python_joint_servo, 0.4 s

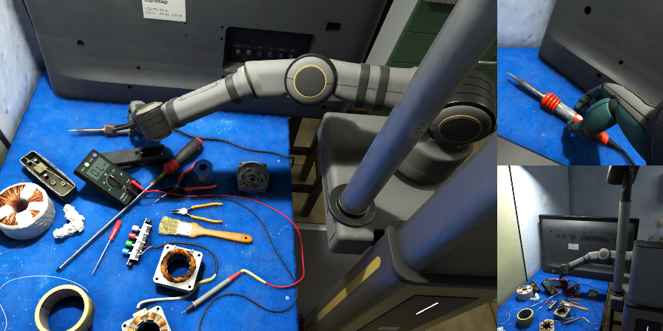R joints -73 88 38 40 -97 56 126, 202 632 23, 3 33 -94, 99 14 8, 25, tips 13 22 104, 17 59 105, 4 62 105. Torso joints 530. Camera -411 410 813, 55 -7 -83, 2 -99 10
arm.servo_j([-1.273, 1.534, 0.656, 0.692, -1.694, 0.983, 2.198])
arm.gripper.move(0.025)
arm.move_thumb(0.013, 0.022, 0.104)
arm.move_index(0.017, 0.059, 0.105)
arm.move_middle(0.004, 0.062, 0.105)
torso.move(0.530)

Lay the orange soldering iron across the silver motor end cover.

arm.servo_j([-1.282, 1.556, 0.651, 0.668, -1.695, 0.974, 2.197])
arm.gripper.move(0.027)
arm.move_thumb(0.012, 0.021, 0.104)
arm.move_middle(0.004, 0.058, 0.105)
